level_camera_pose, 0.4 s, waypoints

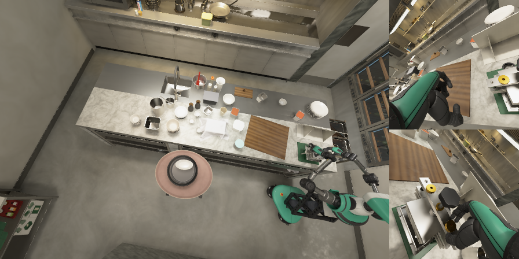R 1572 1692 428, 1 100 0, -36 0 93, 34, tips 15 22 124, 23 72 125, 6 71 125, -10 40 66, -22 39 59. L 1312 1595 413, -1 100 0, 22 0 -98, 26, tips 16 -18 106, 17 -76 107, 6 -43 74, -10 -40 66, -21 -39 59. Base. Camera 1925, 5 93 37, 100 -5 0
R893923357501600500464500593034t500500500i500500500m500500500r500500500l500500500 L828899353499600500522500402026t500500500i500500500m500500500r500500500l500500500 B500500500

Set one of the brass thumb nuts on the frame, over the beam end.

R893923357500600500465500594023t500506500i500494500m500492500 L828899353499600500522500402027t500500501i500500501r500500499l501500499
